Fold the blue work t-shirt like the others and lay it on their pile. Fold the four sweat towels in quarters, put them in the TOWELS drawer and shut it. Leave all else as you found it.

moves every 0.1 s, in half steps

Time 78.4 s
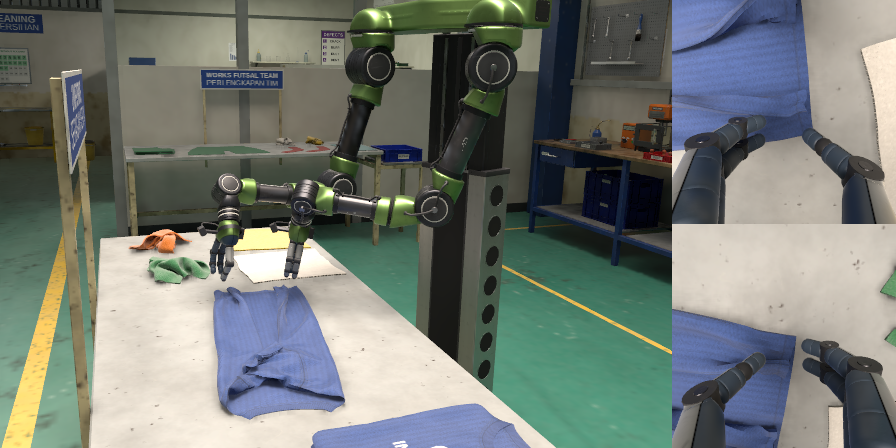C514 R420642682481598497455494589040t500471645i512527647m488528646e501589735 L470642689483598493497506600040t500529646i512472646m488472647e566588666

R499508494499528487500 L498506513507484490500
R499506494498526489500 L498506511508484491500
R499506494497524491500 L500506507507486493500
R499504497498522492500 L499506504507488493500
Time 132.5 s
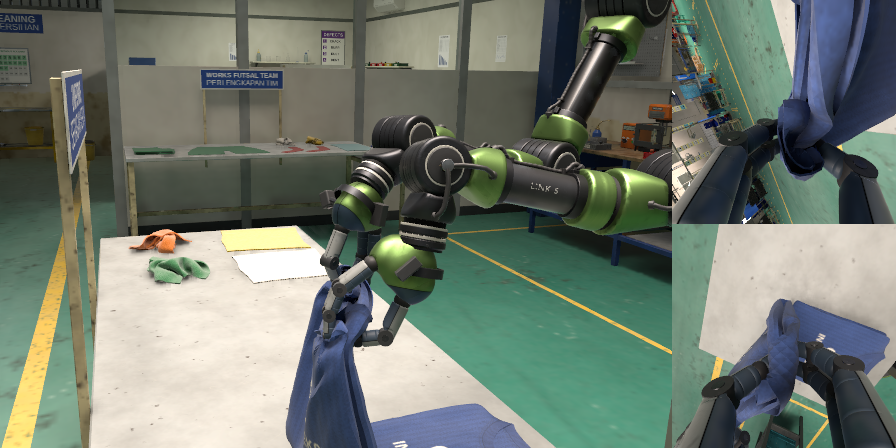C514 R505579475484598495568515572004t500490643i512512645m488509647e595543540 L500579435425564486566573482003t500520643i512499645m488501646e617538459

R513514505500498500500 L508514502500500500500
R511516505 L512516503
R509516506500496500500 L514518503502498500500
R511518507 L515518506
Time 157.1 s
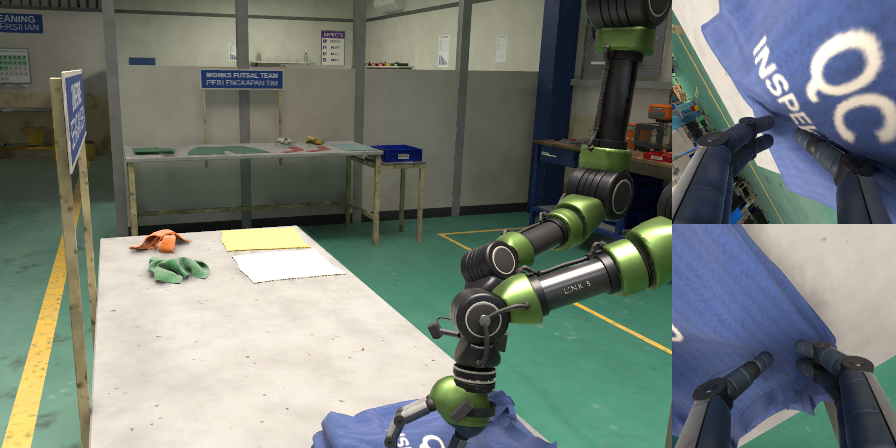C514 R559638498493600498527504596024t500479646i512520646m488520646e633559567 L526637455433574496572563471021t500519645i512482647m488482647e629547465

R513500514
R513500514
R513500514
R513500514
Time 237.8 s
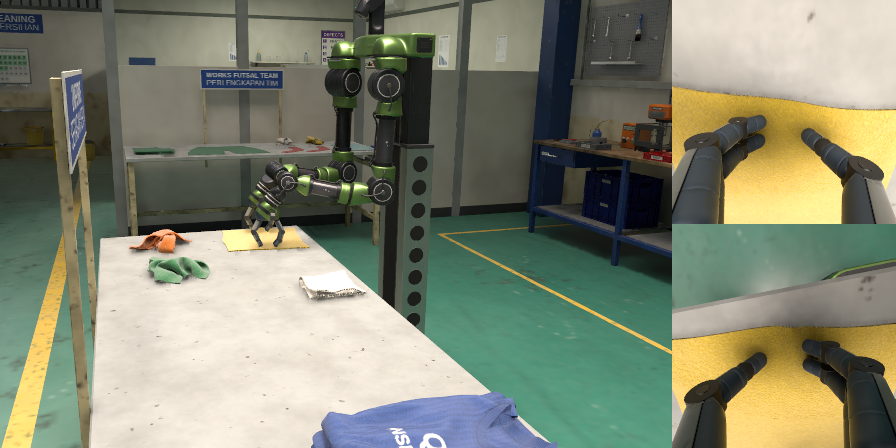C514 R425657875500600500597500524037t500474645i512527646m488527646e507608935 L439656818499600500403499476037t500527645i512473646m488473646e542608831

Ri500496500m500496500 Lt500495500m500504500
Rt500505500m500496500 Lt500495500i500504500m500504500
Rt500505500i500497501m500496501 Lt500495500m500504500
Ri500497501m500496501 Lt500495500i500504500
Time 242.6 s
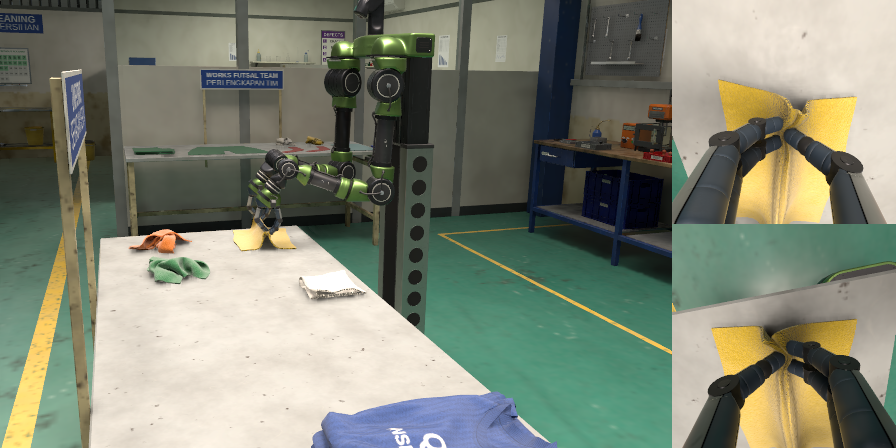C514 R425643875500600500597500524000t500493644i512510646m488509646e506608934 L440643818499600500403499476000t500508644i512491646m488492646e541608831

R504418501500498500500 L512416503499498498500
R509418504500496500500 L521420505499496498500
R517420506500494500500 L531422510500492500500
R526422511500492498500 L540426514500492500500
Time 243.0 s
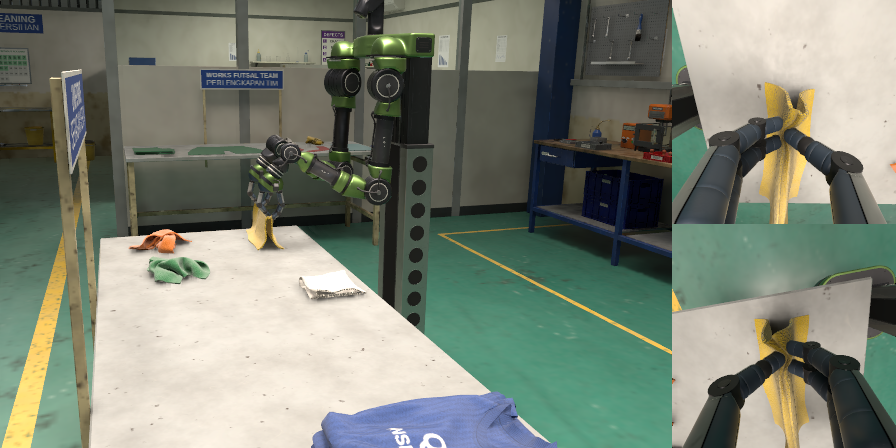C514 R426629875500600500596501526000t500493644i512510646m488509646e503608932 L443629819500600500403500474000t500508644i512491646m488492646e539608831

R530428512500492498500 L544430515500492500500
R530440512500494500500 L542442513500494498500
R525454508502496500500 L534456511
R515472506 L523476508
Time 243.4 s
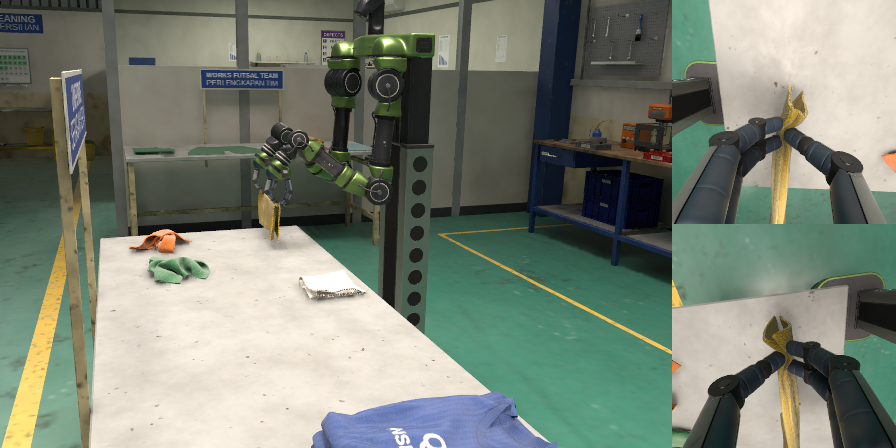C514 R431618877500600500595500530000t500493644i512510646m488509646e503608931 L450618821499600500405499470000t500508644i512491646m488492646e540608831

hold
L504498501500498500500
R502500500500498500500
hold
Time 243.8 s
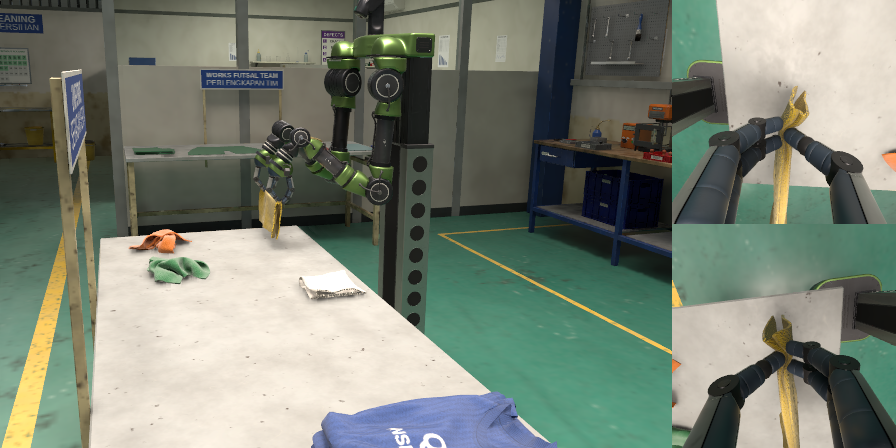C514 R432617877500600500595500531000t500493644i512510646m488509646e502608931 L451617822500600500405500469000t500508644i512491646m488492646e540608831

hold
hold
hold
hold
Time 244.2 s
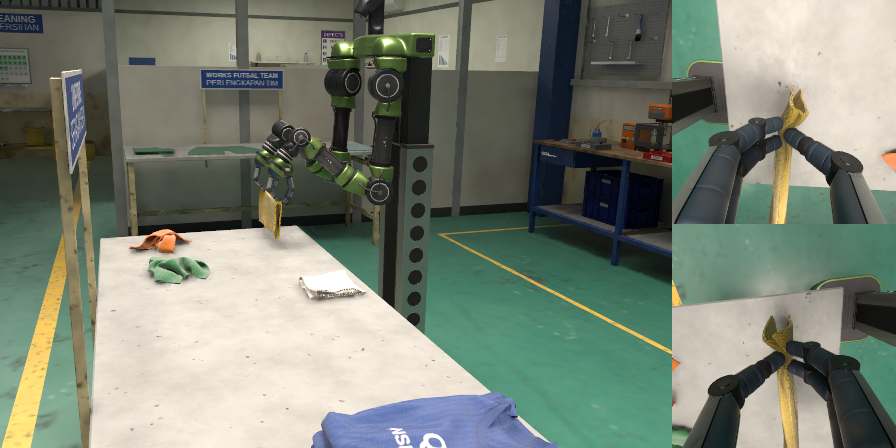C514 R432617877500600500595500531000t500493644i512510646m488509646e502608931 L451617822500600500405500469000t500508644i512491646m488492646e540608831

L502498500
R501498502
hold
hold
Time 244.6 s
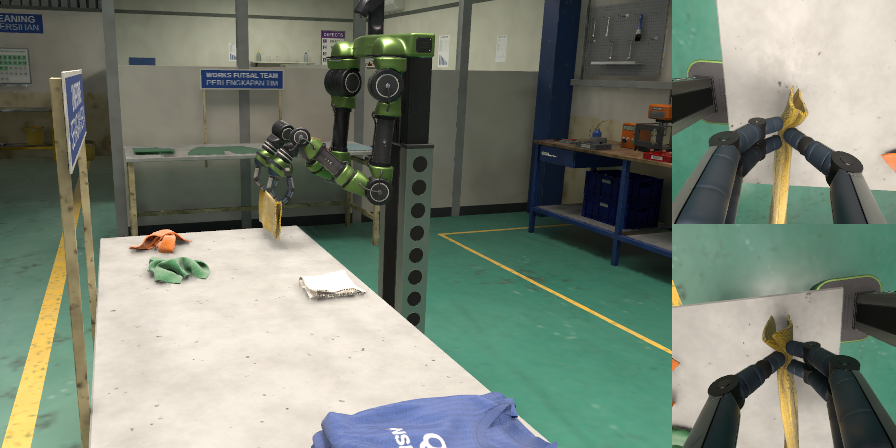C514 R432617877500600500595500531000t500493644i512510646m488509646e502608931 L451617822500600500405500469000t500508644i512491646m488492646e540608831

hold
hold
hold
hold
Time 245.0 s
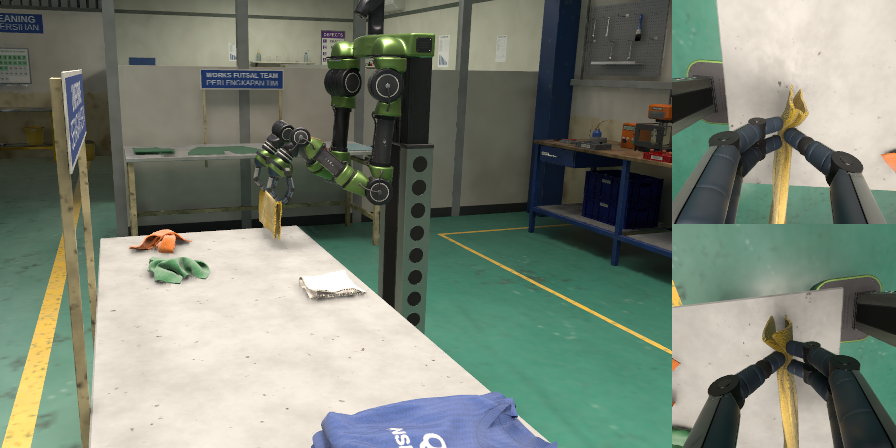C514 R432617877500600500595500531000t500493644i512510646m488509646e502608931 L451617822500600500405500469000t500508644i512491646m488492646e540608831

hold
hold
hold
hold
hold
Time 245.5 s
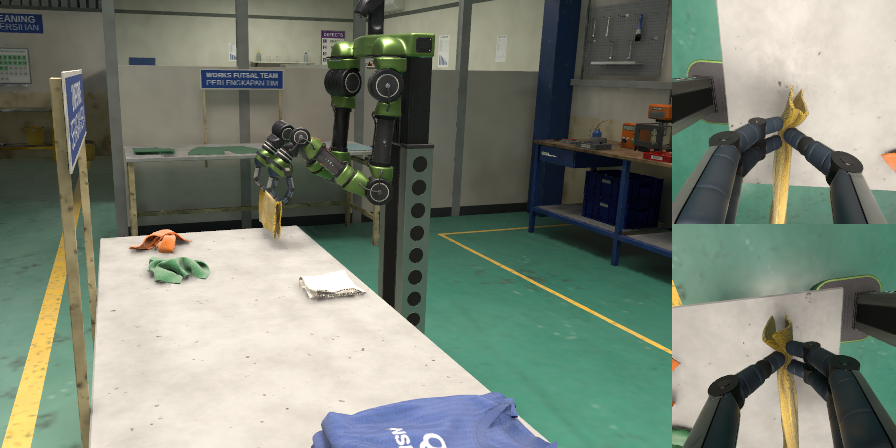C514 R432617877500600500595500531000t500493644i512510646m488509646e502608931 L451617822500600500405500469000t500508644i512491646m488492646e540608831

R505500503500500498500 L506500501500500498500
R511500507 L511500505
R516500508501500496500 L516498508501500496500
R520498511501500496500 L520498509501500496500
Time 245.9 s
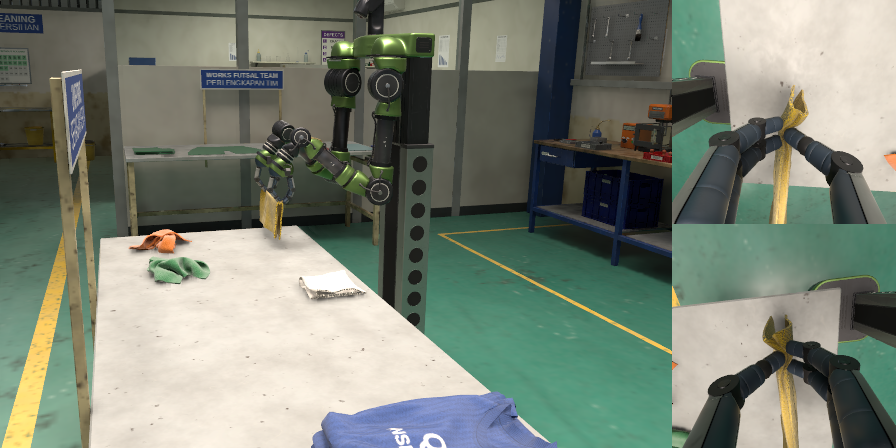C514 R433617878501600500595499531000t500493644i512510646m488509646e503608932 L452617822501600501405501469000t500508644i512491646m488492646e540608831

R522498512501500494500 L522498510501500494500
R524500512501500494500 L524500510501498494500
R526502513501500494500 L526502513502498492500
R527502515504500493500 L528502513502498492500
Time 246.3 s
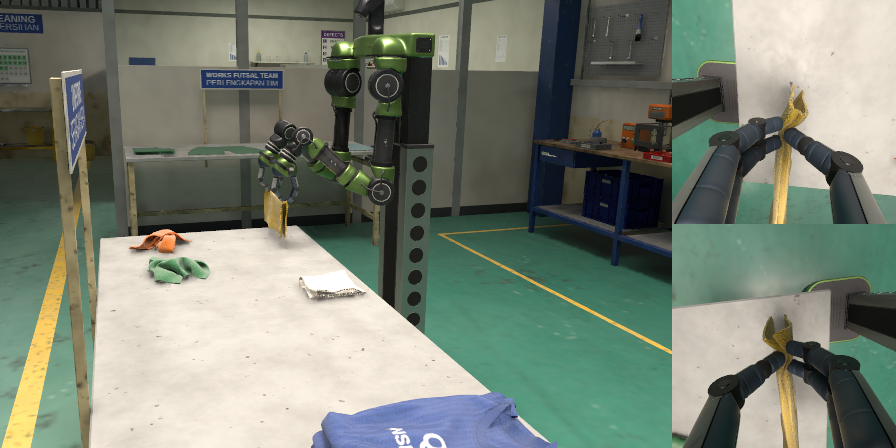C514 R437617880504600501595496531000t500493644i512510646m488509646e504608933 L456617824504600502405505469000t500508644i512491646m488492646e542608831

R531502516504500493500 L530504514502500492500
R533504516504500491500 L533504515502500490500
R537506516502500490500 L537506516502498490500
R537506516502500490500 L539506516502498490500
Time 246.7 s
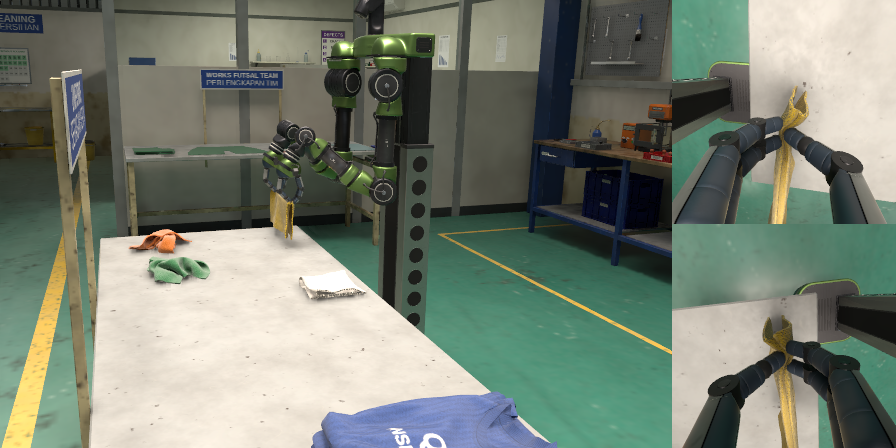C514 R442618882509600503595490531000t500493644i512510646m488509646e506608935 L461618826509600503406510468000t500508644i512491646m488492646e544608831

R541508516503500488500 L543508517505498489500
R545510517505500487500 L546510516505500487500
R547512518505500487500 L548512516505500487500
R545516517505500487500 L546516516503500486500
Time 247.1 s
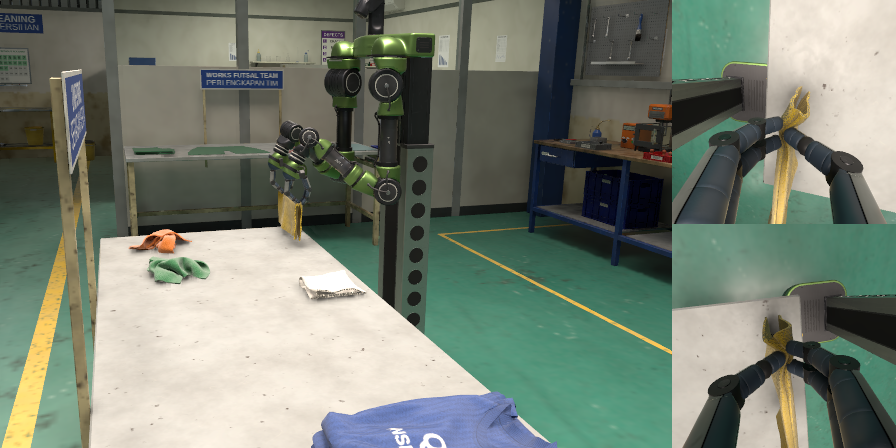C514 R450620885516599506594483531000t500493644i512510646m488509646e509608938 L468620829516599506407517468000t500508644i512491646m488492646e549608831

R534520513506500485500 L536520511504500484500
R519522507506500485500 L519522505506500485500
R498528500506500483500 L497528497506500483500
R479532495506500483500 L479532493506500483500
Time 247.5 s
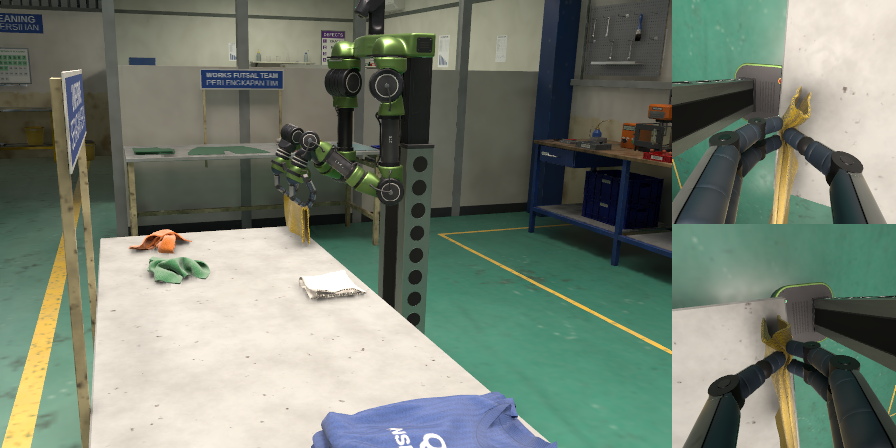C514 R454623886525596509592474530000t500493644i512510647m488509646e510608938 L473623831525597508409526469000t500508643i512491646m488492646e550608831

R467534490504500483500 L468534488504500483500
R462532488504500484500 L464532487504500484500t500478488
R462530488506500485500 L464530487506500485500
R464528489505500487500 L464528487506500485500
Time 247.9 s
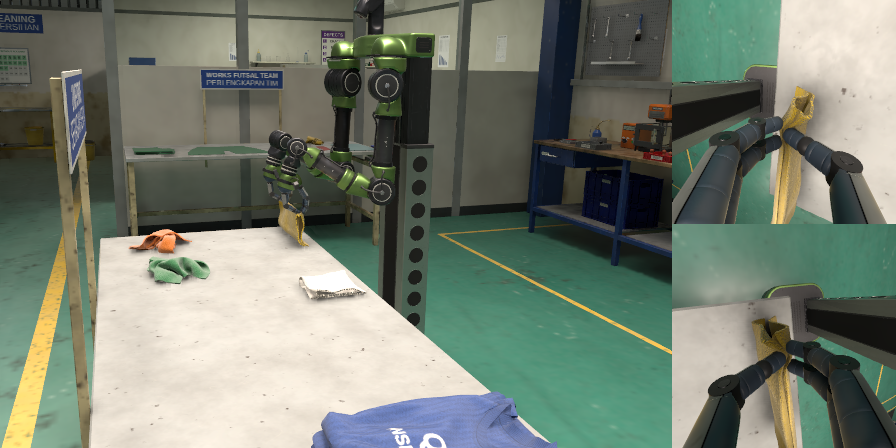C514 R448629885535593512589464529000t500493644i512510647m488510646e504608933 L467629829534593511412536470000t500508643i512491646m488492646e541608831

R464528487505500487500 L464528487506500485500
R464526487505500487500 L462528486503498486500
R462526488505500487500 L462526486503500486500
R462526488503500486500 L462526486505500487500
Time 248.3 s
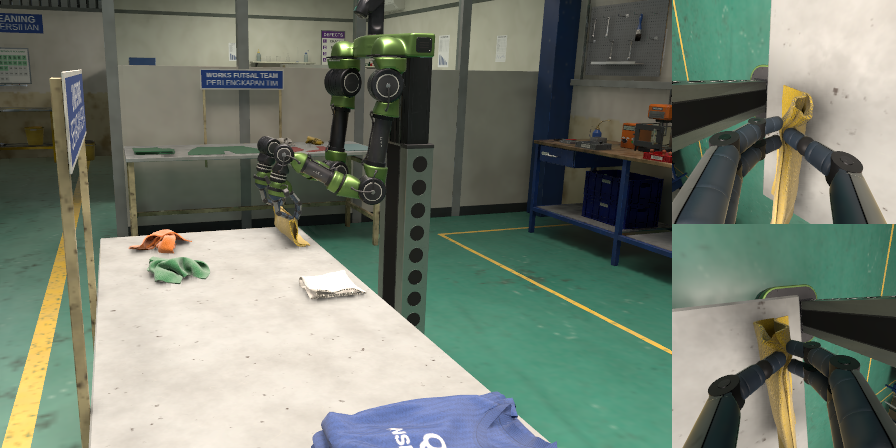C514 R442634882542589515585455528000t500494644i512511647m488510646e497607928 L461634827543589514415545471000t500508643i512490647m488492646e532608830

R464528489503500486500 L464526487505500487500
R464528489505500487500 L466528487505500487500
R466528489505500487500 L466528487503500486500
R466528487505500487500 L466528487503500486500
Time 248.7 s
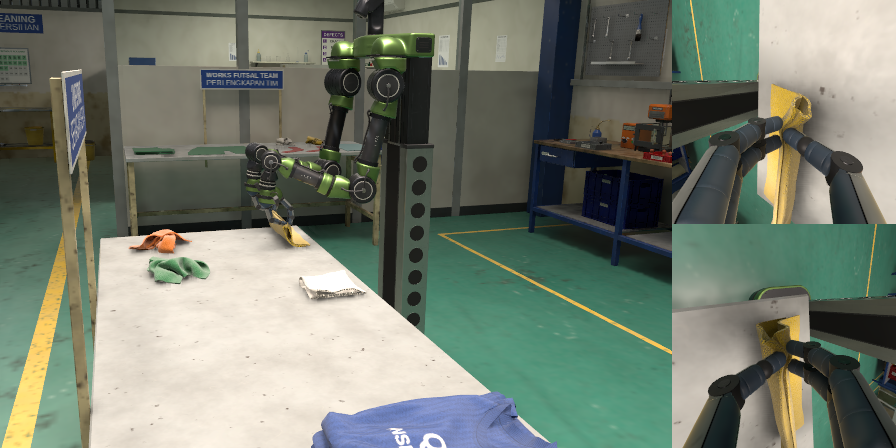C514 R436639880550585517581447526000t500494644i512511647m488510647e490606923 L455639825550585517420553473000t500508643i512490647m488492646e523606829

R466528487503500486500 L466528487503500488500
R466528489503500488500 L466530487505500489500i500520490
R466528489505502489500 L466528487505500489500
R467528490505500489500 L466528487505500487500
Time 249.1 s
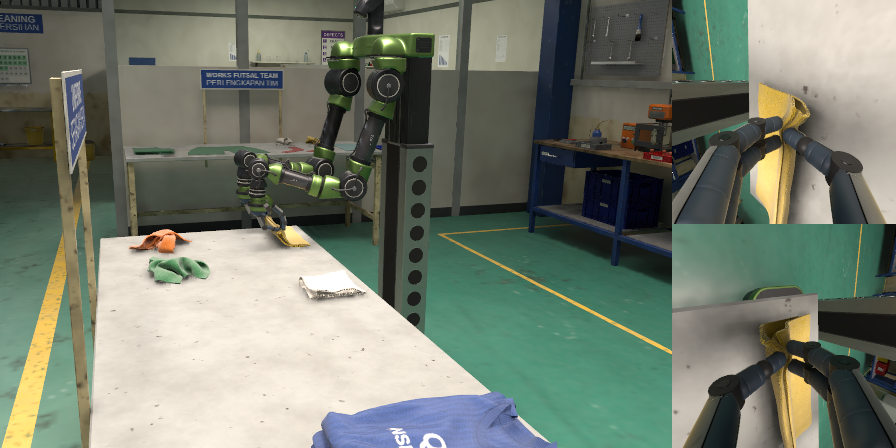C514 R430644878557580519576440525000t500494644i512511647m488510647e482603919 L448644822557580519424560474000t500508643i512490647m488492647e515604828

R468528488505500489500 L468528488503500488500
R467526490502500490500 L468526488502500490500
R469524490502500492500 L470524488502500492500
R471522491501500494500 L472522489502498492500
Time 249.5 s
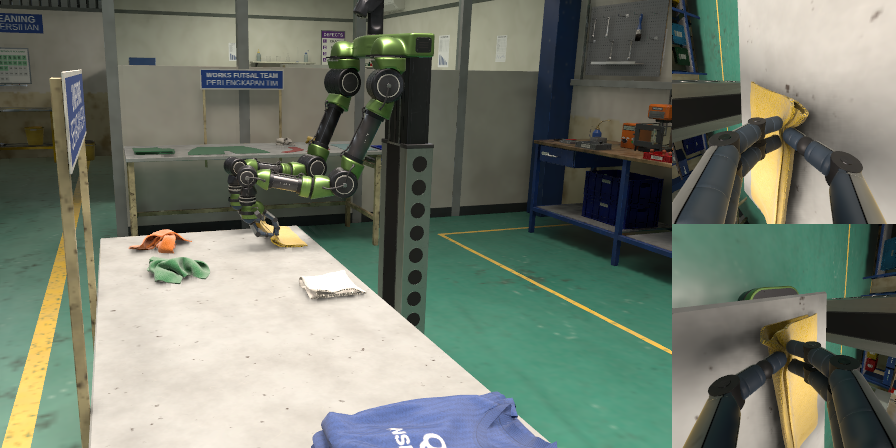C514 R424649876562575521572434523000t500494644i512511647m488510647e475600915 L443649820562576521428566476000t500508643i512490647m488491647e506600826

R473520491501500494500 L473520491501498494500
R475518492501500494500 L475518492501500494500
R477518492 L477516492
R479516493503500497500 L479514493503500497500
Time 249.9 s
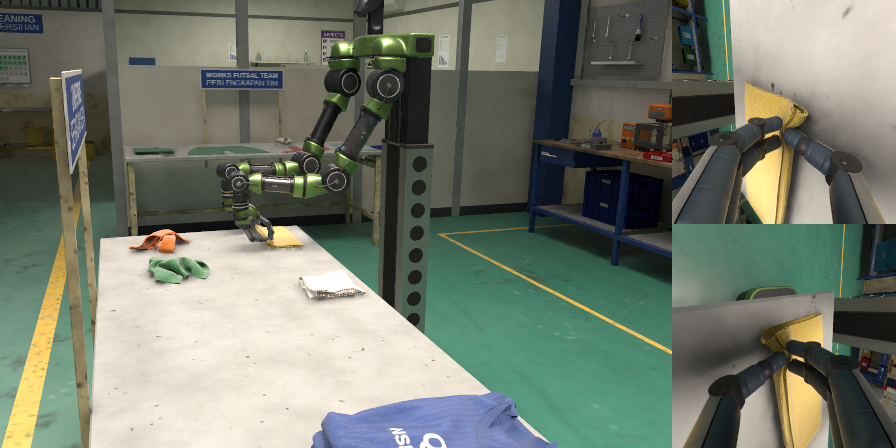C514 R419652874565573522569431523000t500494644i512511647m488510647e469597912 L438652819565573522431569476000t500508643i512490647m488491647e500597824

R483512496 L483514494
R484510496501500496500 L485512494501500496500
R486508497 L489510495
R488508497500500498500 L491506496500500498500
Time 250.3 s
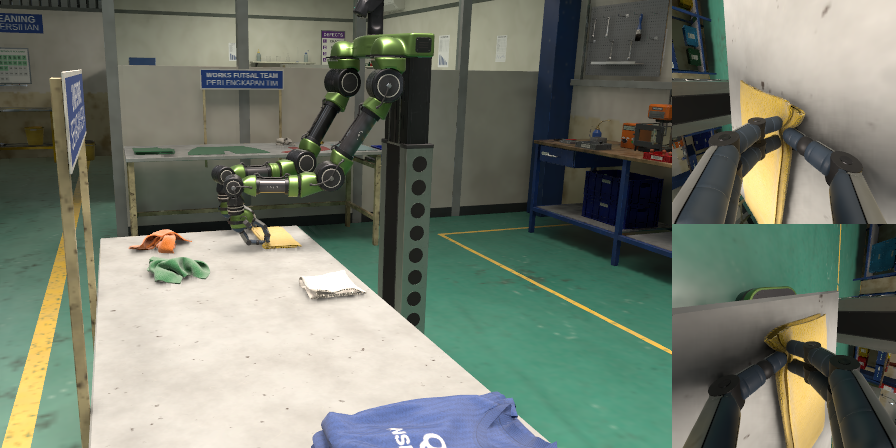C514 R416655873567571523568430522000t500494644i512511647m488510647e465594910 L435655818567571523433570477000t500508643i512490647m488491647e495594823

L495504497
R498502500
hold
L502500500
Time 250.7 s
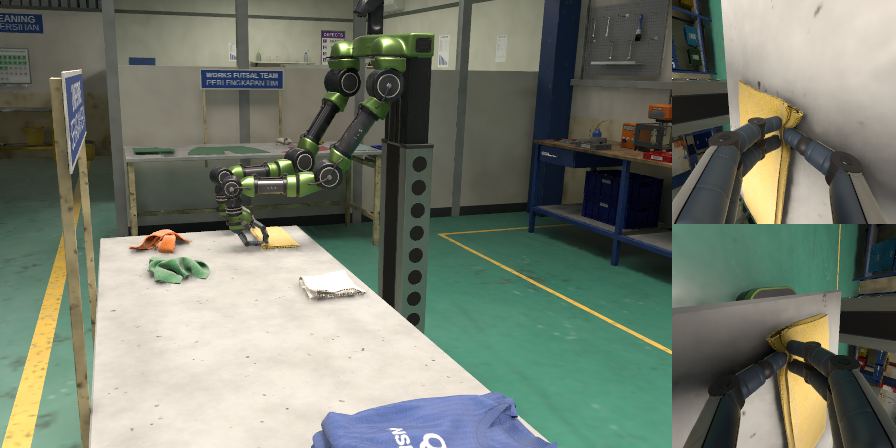C514 R415655873567571523568430522000t500494644i512511647m488510647e463593909 L434655817567571523433571477000t500508643i512490647m488491647e494593823

hold
hold
R503496503t500519489i500481491m500482491 L504496501t500481490i500518491m500519491
R505494503t500506496i500492496m500493496 L506494501t500494497i500507496m500507496
R507492504t500490501i500505499m500506499 L508492502t500509501i500494499m500493499
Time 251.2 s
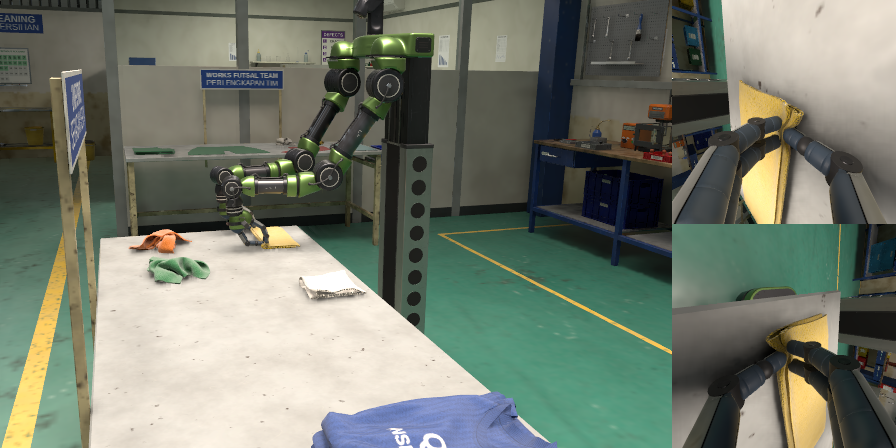C514 R415655873567571523568430522001t500493643i512511647m488511647e464593909 L434655817567571523433571477002t500508643i512489647m488490647e494594823

R508492502t500484502i500510500m500510500 L508492502t500514502i500489500m500488500
R508492502t500483502i500511499m500511500 L508492502t500515502i500489500m500488500
R508492502i500508500 L507492504
R508492502t500496500i500503500m500503500 L507492504t500504501i500497500m500497500
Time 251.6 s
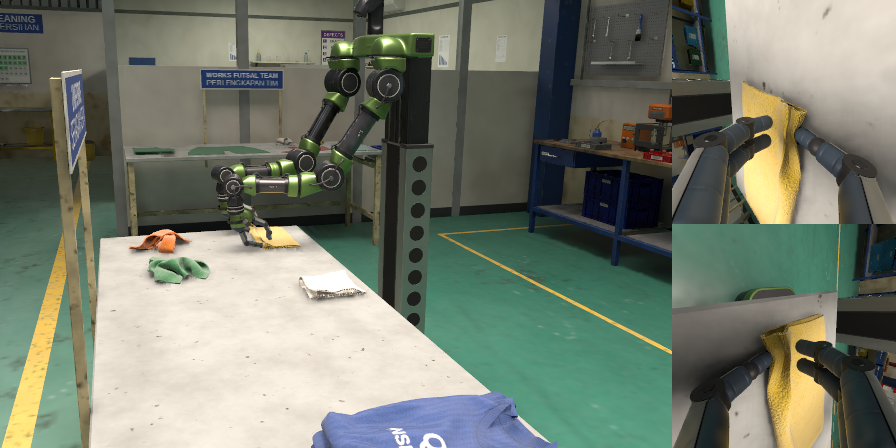C514 R416654874566571523568430522027t500477645i512521646m488521646e465594910 L435654818567571523433570477027t500522645i512479646m488478647e495594823

R508492502 L507492504
Rt500501500
Ri500499500 L504496501
Lt500499500
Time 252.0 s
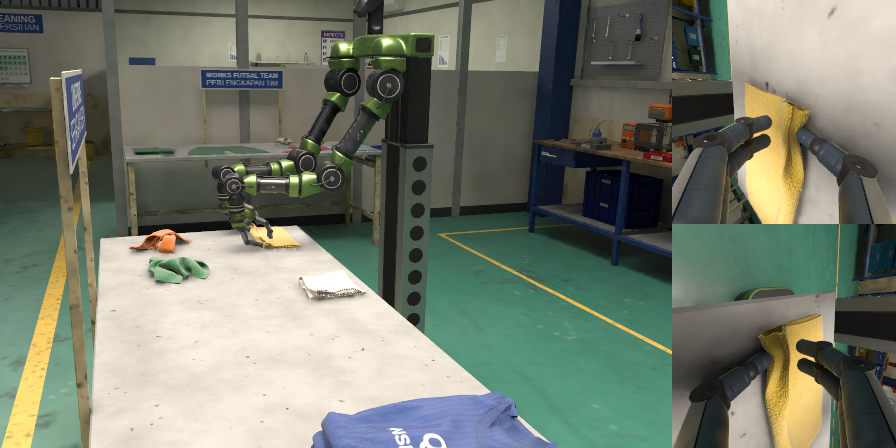C514 R417653874567571523568430522027t500478645i512521646m488521646e466595910 L436653818567571523433571477027t500522646i512478646m488478647e496595824

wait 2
R498498500 L498498500
R492496498 L492496498
R486494497 L489494495
R484492496 L487494495
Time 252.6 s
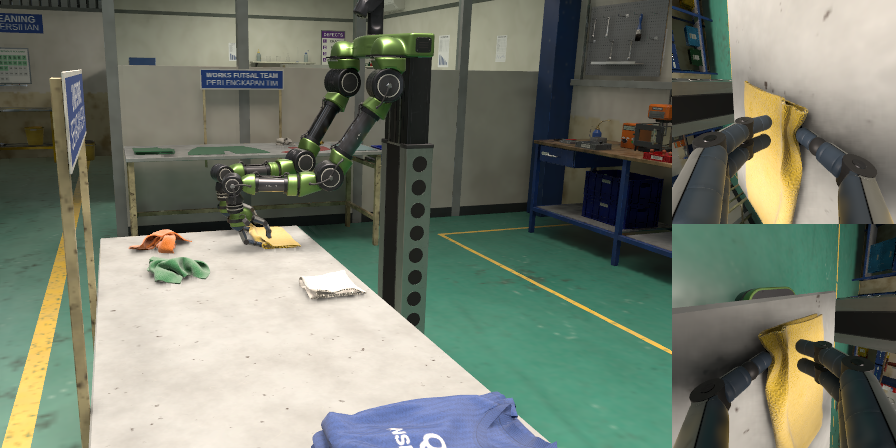C514 R415653873567571523568429522027t500478645i512521646m488521646e464594909 L434653817567571523433571477027t500522646i512478646m488478647e495594823

R483492494 L485492494
R481490493 L481490493
R481488493 L481488493
R479486493 L481488493
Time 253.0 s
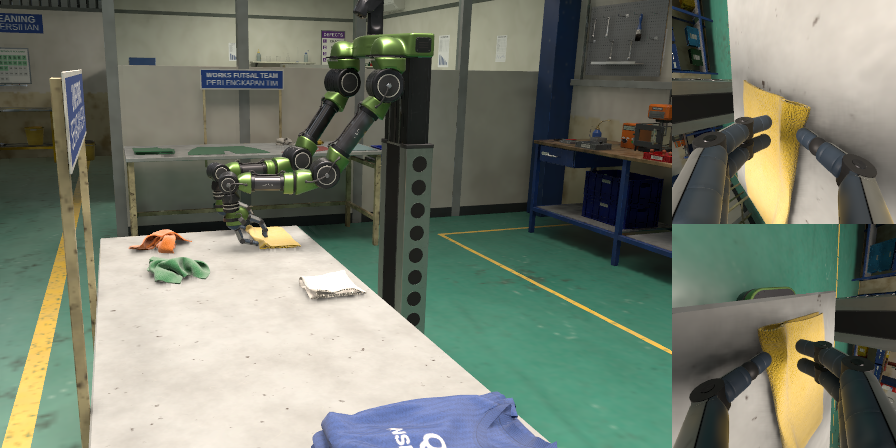C514 R412651872567571523567429522027t500478645i512521646m488521646e461591908 L431651816567571523433571477027t500522646i512478646m488478647e491592822

R483486496500502502500 L481486493500500502500
R484484496501504504500 L483484494497500503500
R487480501501508511500 L483480496494498509500
R486474507502510515500 L486476497493496513500
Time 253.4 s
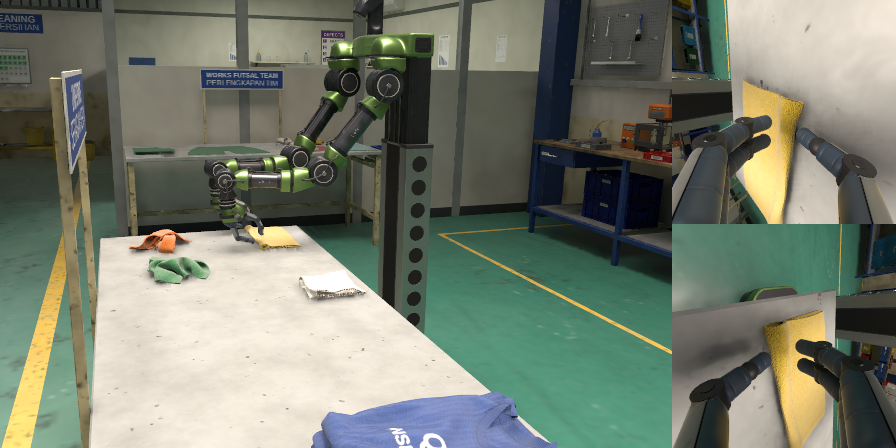C514 R409649871565573522571432519027t500478645i512521646m488521646e459590907 L427649815565573522431568475027t500522646i512478646m488478647e489590822

R486470513503512519500 L488474499492494516500
R484466521505514522500 L490472500490494516500
R485466525505514522500 L490470500490494516500
R484468531505514522500 L490470500490496516500
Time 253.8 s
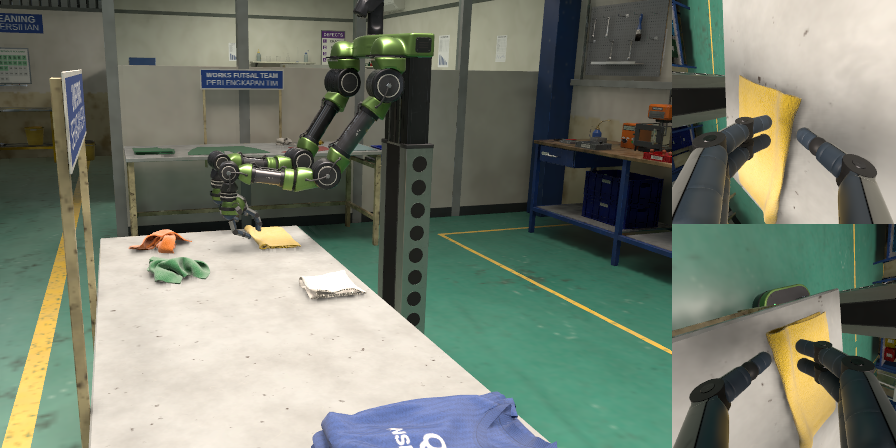C514 R405643875557580518580441512027t500478645i512521646m488521646e463593909 L425644815556580520426560469027t500522646i512478646m488478647e492592823

R485472533505514522500 L487468501489496518500
R487474536505516522500 L487470501489494518500
R488478538505520522500 L487470503489490518500
R492482541505528522500 L483468502489486520500
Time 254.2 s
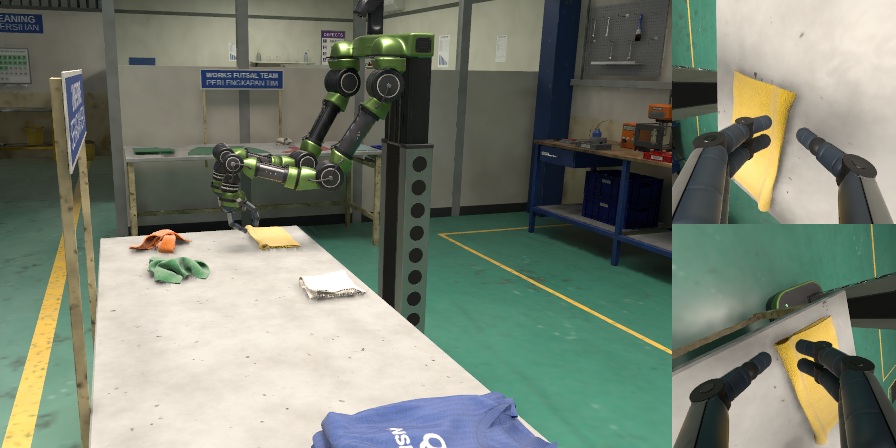C514 R403639881547587515588452501027t500478645i512521646m488521646e466596913 L422639815546587517421549462027t500522646i512478646m488478647e495594824

R493486546504532524500 L478468505486482521500
R496488550506536524500 L475468508486480523500
R498488557506538524500 L472466512486480523500
R499488562506540524500 L470466513486478523500
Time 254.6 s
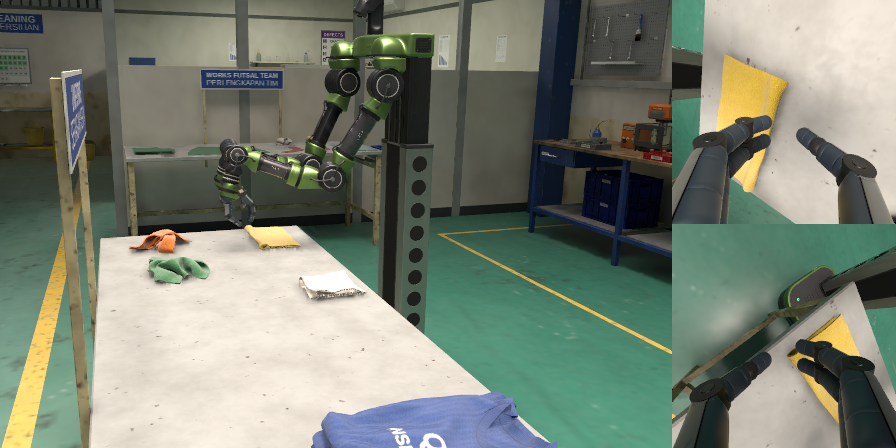C514 R401637890537593509592465480027t500478645i512521646m488521646e472600918 L417634816532594514421535450027t500522646i512478646m488478647e497596826

R500490566504540524500 L466466514486478523500
R501492568504540524500 L465466518486478523500
R503492571504538524500 L462466519484478523500
R505492571506538524500 L462468519484478525500
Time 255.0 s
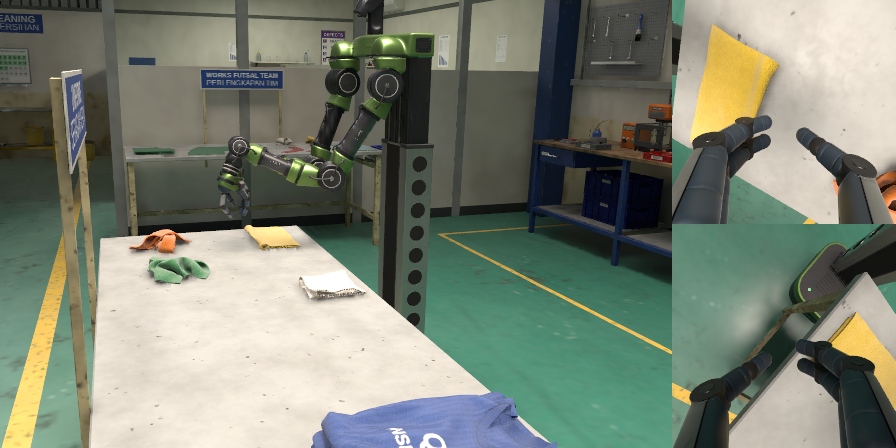C514 R401636901525597503588479458027t500478645i512521646m488521646e479603923 L410629819518598509425519437027t500522646i512478646m488478647e497596829

R507494570506538524500 L462470519485478525500
R508496568506540524500 L460470519485478525500
R508496566505540522500 L461472517488478524500
R507496564505538520500 L461472515488478524500
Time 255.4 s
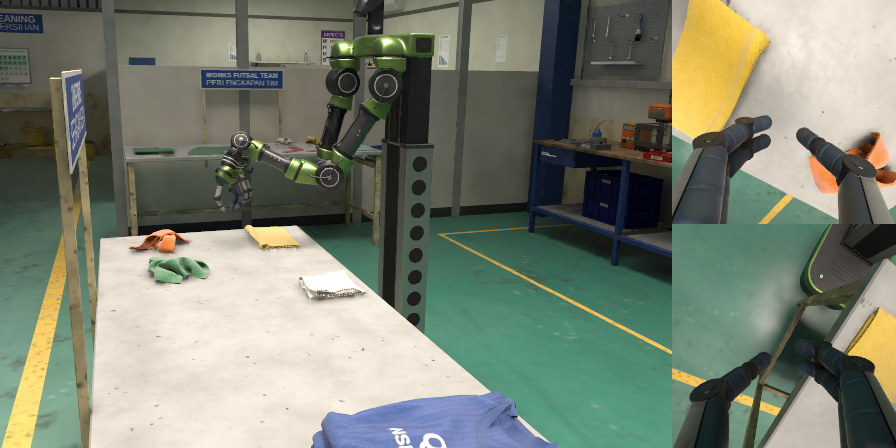C514 R402636913511599502578492437027t500478645i512521646m488521646e486606928 L403624822502600502432503426027t500522646i512478646m488478647e496595832

R507500562503536513500 L462476513492478525500
R508502558502534509500 L462476513494478523500
R510502558500532506500 L464478512496478524500
R513504557500532506500 L462478511496478524500
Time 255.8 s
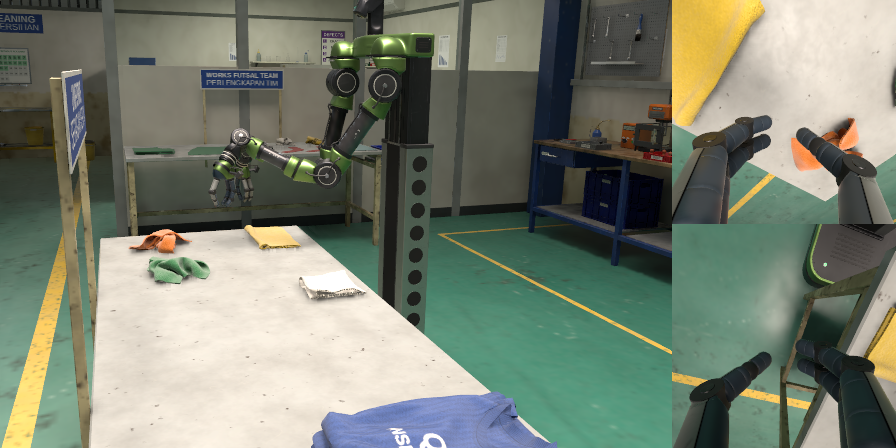C514 R403636923506600501564497423027t500478645i512521646m488521646e490606930 L396620824488599498443491418027t500522646i512478646m488478647e494594834

R513506555500530506500 L464480512496480524500
R514506551501530504500 L465482510497482522500
R513506547501526504500 L469484509497482520500
R514506545501524504500 L471486509498484518500
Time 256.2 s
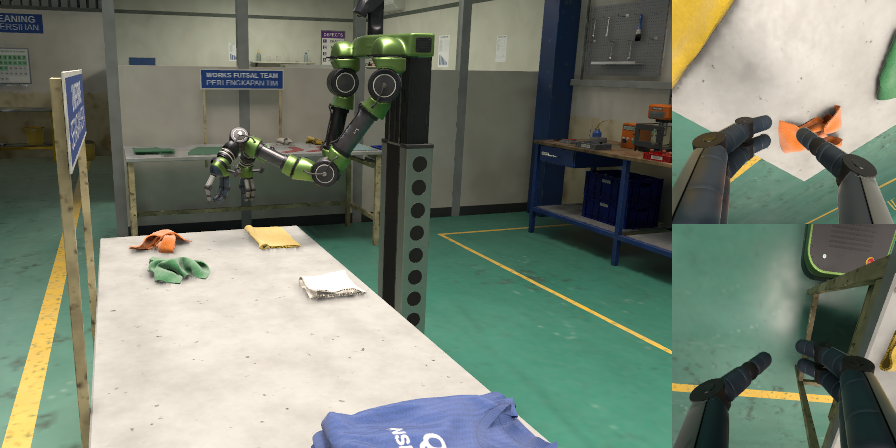C514 R405637932503600500549499413027t500478645i512521646m488521646e492607932 L389617826476597493455483413027t500522646i512478646m488478647e492593836

R513506538501522504500 L473488508498486518500
R514506534501520502500 L474488506496486516500
R513504530500518502500 L478490505497488514500
R512504528500516502500 L480490505497490512500
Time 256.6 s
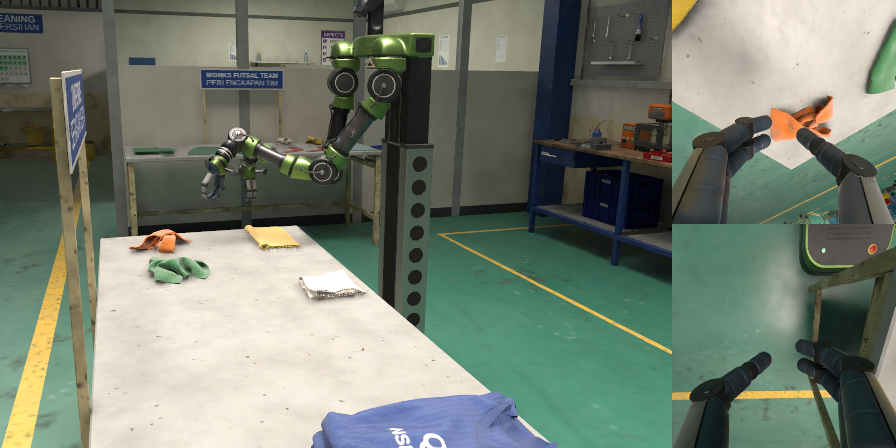C514 R407639938501600500539499408027t500478645i512521646m488521646e495607934 L384615827469594490463478410027t500522646i512478646m488478647e490592838

R509504523500514502500 L484492504500492510500
R508504518501512502500 L487494503500492508500
R505502512
R505500505 L498496500
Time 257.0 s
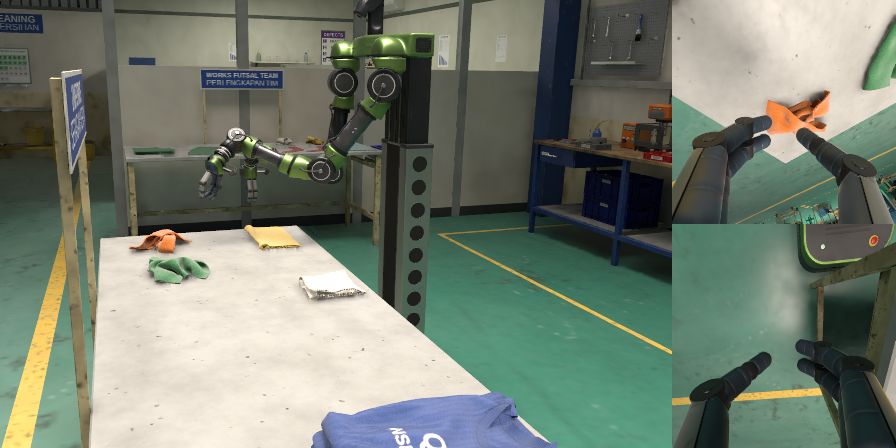C514 R407639941500600500533500406027t500478645i512521646m488521646e496608934 L381615827465593488468476408027t500522646i512478646m488478647e489591839

L500498500500500502500
hold
L502498499
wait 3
R500498498 L505498497
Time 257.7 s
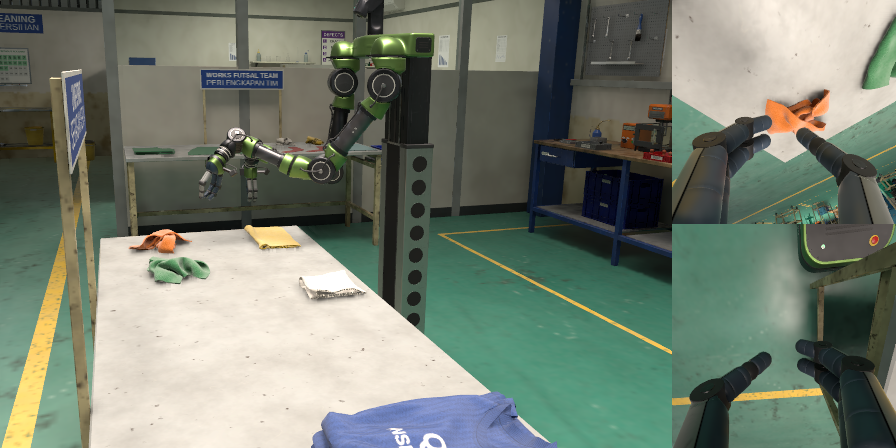C514 R407639941500600500533500406027t500478645i512521646m488521646e496608934 L381614827464593488468476408027t500522646i512478646m488478647e489591839

hold
hold
R502498499
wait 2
B500502500
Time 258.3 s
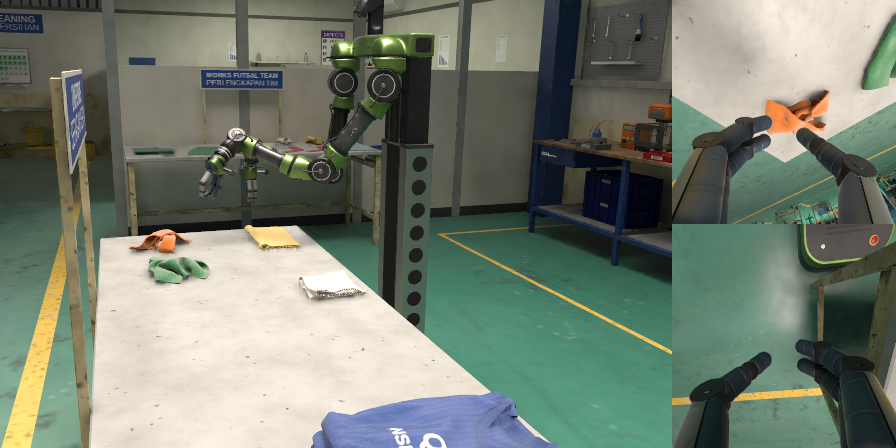C514 R407639941500600500533500406027t500478645i512521646m488521646e496608934 L382614827464593488468476408027t500522646i512478646m488478647e490591839

B500509500
B500519500
B501530500
B501539501
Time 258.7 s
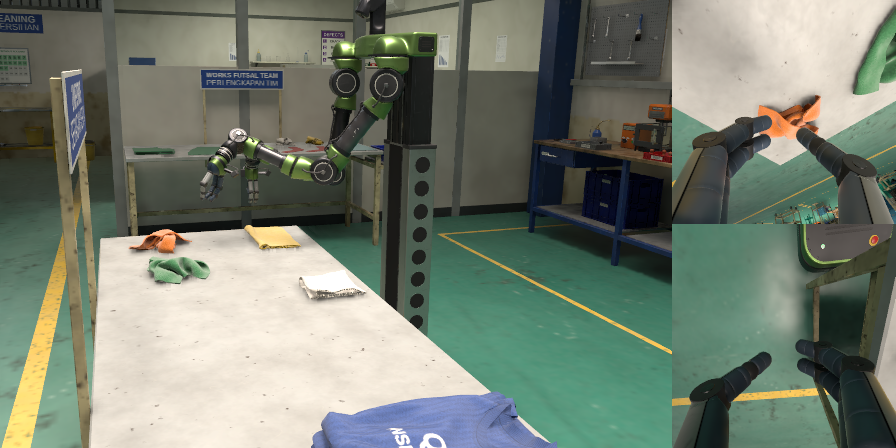C514 R410640933500600500533500406027t500478645i512521646m488521646e498608927 L384614819464593487468475408027t500522646i512478646m488478647e492591832

B501548501
R503496497 B500555501
B501560501
B501564501
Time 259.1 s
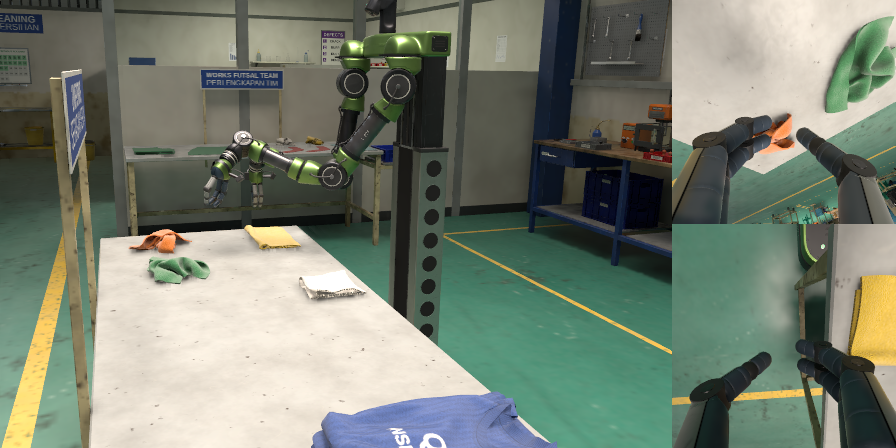C514 R418639909500600500533500406027t500478645i512521646m488521646e505608905 L393614794464593488469476408027t500522646i512478646m488478647e500591810

B501567501
B501568501
B501568501
L502498499 B501566501
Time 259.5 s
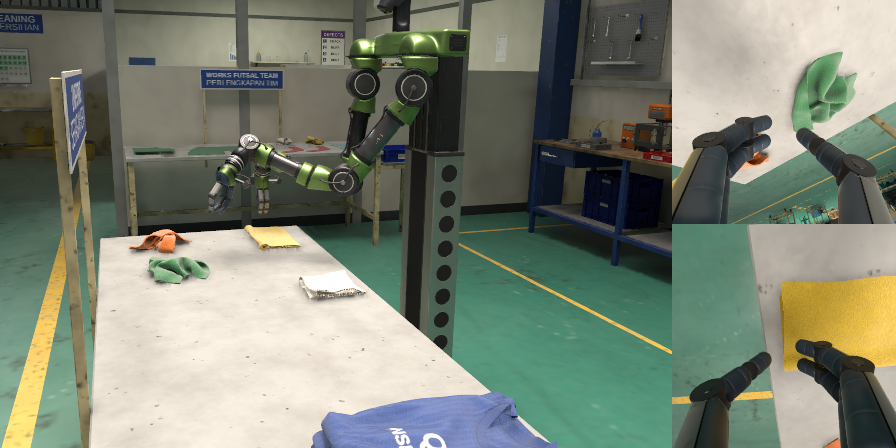C514 R427639880500600500533500406027t500478645i512521646m488521646e514608877 L402614766464593488469476408027t500522646i512478646m488478647e509591782

B501563501
B501558501
B501552501
B501544501
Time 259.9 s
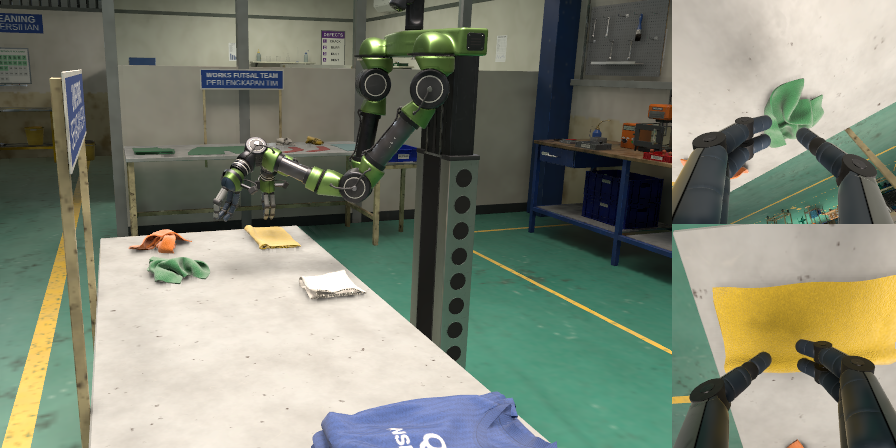C514 R435639856500600500534500406027t500478645i512521646m488521646e522608853 L410614742464593488469476408027t500522646i512479646m488478647e517591758

B500535500
B500525500
B500516500
hold
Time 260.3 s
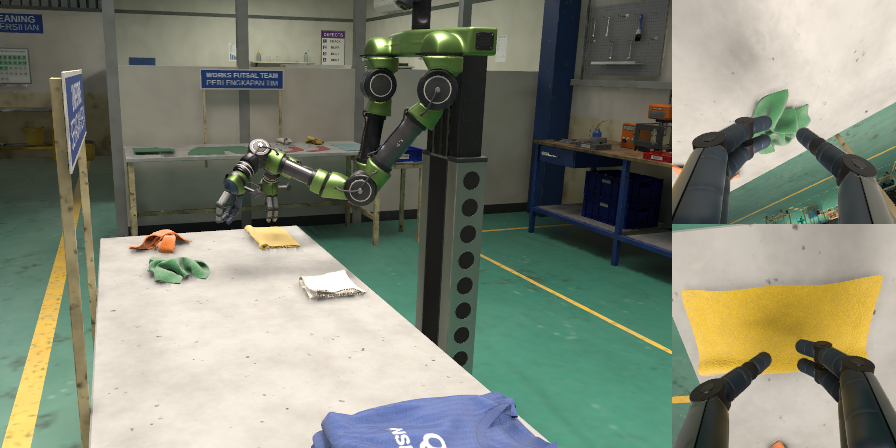C514 R438639847500600500534500406027t500478645i512521646m488521646e526608842 L414614733464593488469476408027t500522646i512478646m488478647e521591747

hold
Rt500499500i500502500m500501500 B500500500
R501504504t500490500i500510500m500510500
R504510501500502500500t500485500i500515500m500514500
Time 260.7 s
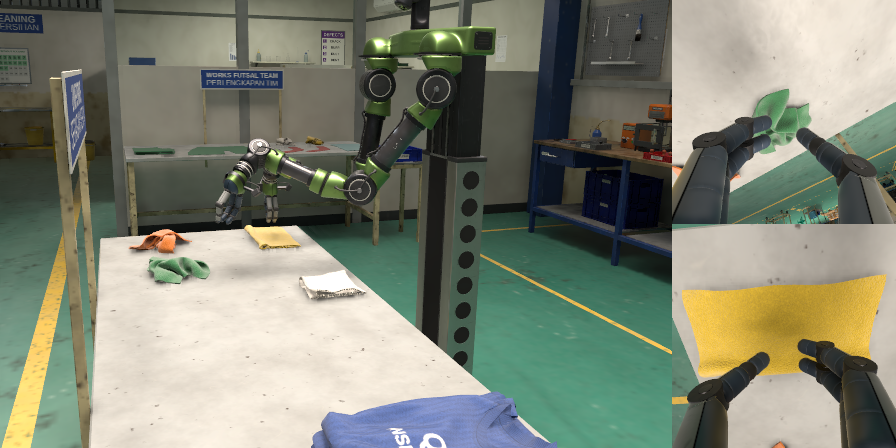C514 R438640848500600500534500406036t500473645i512526647m488526647e527608842 L413614734465593487469476408027t500522646i512478646m488478647e521591746

R503518503m500513500
R503524505500504500500t500493500
R502530509500504500500
R504532509500506500500
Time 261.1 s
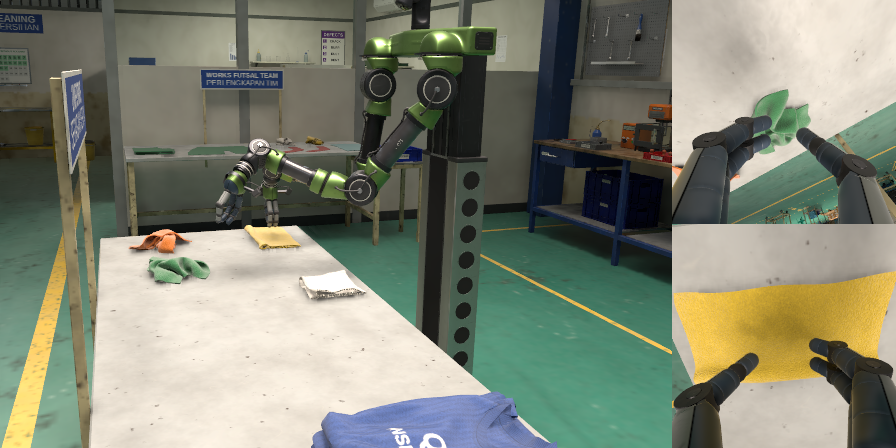C514 R438644849500600500532500405055t500463645i512536646m488536646e527608842 L414614733465593487469476408027t500522646i512478646m488478647e521591746

R502534507499506502500
R503534505
R503534503500504500500
R504534501
